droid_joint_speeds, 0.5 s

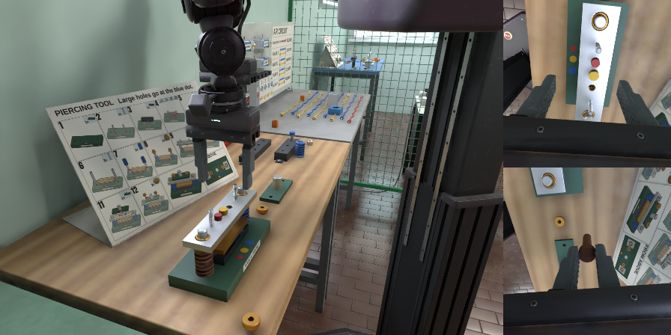R joints 104 47 -123 131 -66 -7 112, 328 -173 232, 0 1 -100, 85 -52 -1, 19. L joints 89 15 -115 106 -66 -8 59, 363 23 177, 0 0 -100, 85 -52 0, 72. Torso joints 890. Base. Camera 422 571 427, -17 -90 -39, -98 19 0

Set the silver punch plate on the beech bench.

[0.09, 1.09, -0.11, 0.05, -0.24, -0.12, -0.97, 1.00, -0.07, -0.14, 0.00, -0.14, 0.01, -0.01, 0.01, 0.35, 0.002, 0.000, 0.000, 0.000]
